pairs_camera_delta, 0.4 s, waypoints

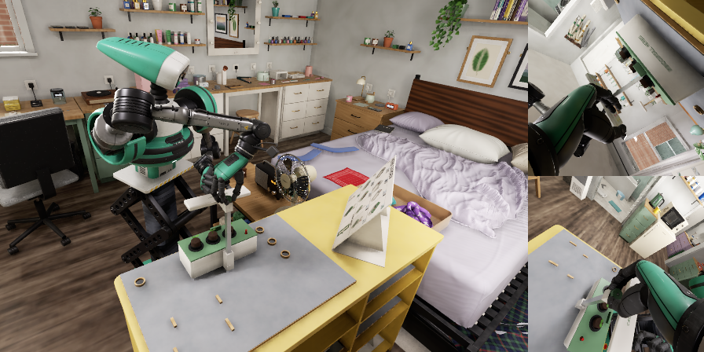R -103 67 892, -5 87 48, -83 23 -51, 14, tips 15 32 123, 23 58 125, 6 65 126, -10 43 56, -22 41 51. L -139 57 1101, 86 29 -42, 51 -39 77, 30, tips 15 -24 124, 23 -70 125, 6 -70 126, -10 -40 66, -21 -39 60. Base. Camera 1583, 6 -88 -48

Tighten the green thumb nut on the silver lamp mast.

R: position x=+0 y=+0 z=+2 rotation rx=+0.4 ry=-3.2 rz=-1.7 grip=+5 thumb thumb_x=+0 thumb_y=-3 thumb_z=+0 index index_x=+0 index_y=+3 index_z=+0 middle middle_x=+0 middle_y=+3 middle_z=+1 ring ring_x=+0 ring_y=+0 ring_z=+0 little little_x=+0 little_y=+0 little_z=+0 | L: position x=+0 y=-1 z=+0 rotation rx=-0.3 ry=-0.3 rz=-0.9 grip=-1 thumb thumb_x=+0 thumb_y=+0 thumb_z=+0 index index_x=+0 index_y=+0 index_z=+0 middle middle_x=+0 middle_y=+0 middle_z=+0 ring ring_x=+0 ring_y=+0 ring_z=-1 little little_x=+0 little_y=+0 little_z=-1 | base forward=+0 left=+0 turn_left=+0.0
